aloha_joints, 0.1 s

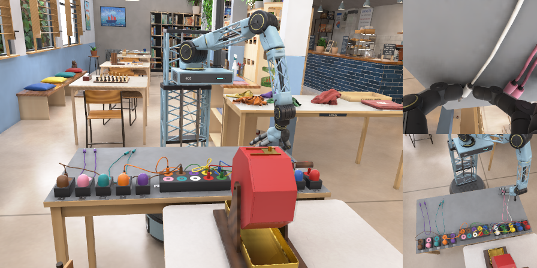R joints -32 65 -6 95 33 44 112, 545 342 6, -40 11 -91, -37 -93 5, 15, tips 0 -23 156, 30 124 157, 0 14 157, -30 122 159. Torso joints 642. Base. Camera 1984 -549 614, -91 29 -31, 30 95 4
[-0.560, 1.136, -0.106, 1.650, 0.580, 0.770, 1.958, 0.10, 0.000, -0.023, 0.156, 0.030, 0.124, 0.157, 0.000, 0.014, 0.157, -0.030, 0.122, 0.159, 0.642, 0.000, 0.000, 0.000]

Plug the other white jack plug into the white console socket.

[-0.552, 1.136, -0.102, 1.654, 0.590, 0.765, 1.959, 0.12, 0.000, -0.023, 0.158, 0.030, 0.125, 0.158, 0.000, 0.019, 0.160, -0.030, 0.124, 0.157, 0.642, 0.000, 0.000, 0.000]
